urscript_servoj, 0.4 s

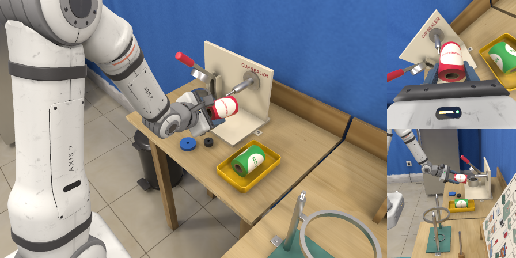R joints -24 18 139 22 -41 -151, 568 163 158, 88 12 -46, -18 -81 -55, 57. Torso joints 449. Base. Camera 101 -325 697, 46 59 -67, 75 -66 -6
servoj([-0.4107, 0.3189, 2.4222, 0.3757, -0.7104, -2.6276])
rq_move(123)
set_torso([0.449])
set_base([0.000, 0.000, 0.0000])

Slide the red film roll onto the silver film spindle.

servoj([-0.4791, 0.4035, 2.4094, 0.3489, -0.8668, -2.7852])
rq_move(137)
